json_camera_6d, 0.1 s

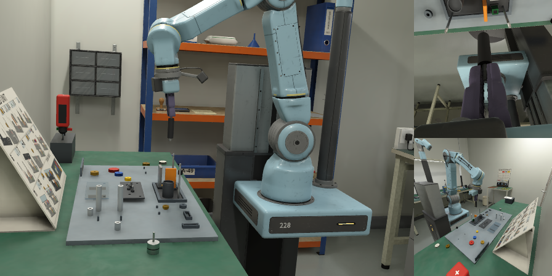R -95 -70 1198, 7 97 22, -35 -18 92, 5. Base. Camera 383, 6 -98 -18
{"arm": {"position": [-0.095, -0.070, 1.198], "rotation": [-0.933, 0.141, -0.331, -0.354, -0.182, 0.917], "gripper": 0.005}, "base": [0.000, 0.000, 0.000]}

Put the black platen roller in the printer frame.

{"arm": {"position": [-0.108, -0.039, 1.231], "rotation": [-0.969, 0.119, -0.218, -0.237, -0.182, 0.954], "gripper": 0.000}, "base": [0.000, 0.000, 0.000]}
